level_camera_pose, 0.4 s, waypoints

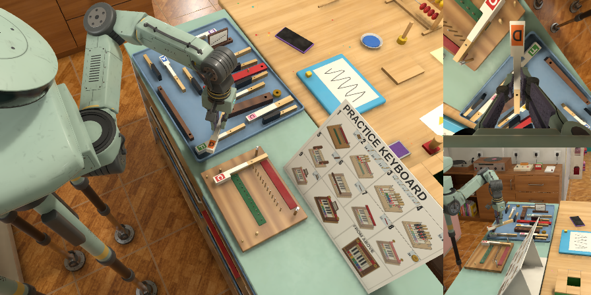R -9 892 614, 0 100 0, -95 -1 30, 12. Base. Camera 1012, 0 86 51, 100 0 0
R498723404500600500405499530012 B500500500

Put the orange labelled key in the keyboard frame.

R512723380500600500443500582000
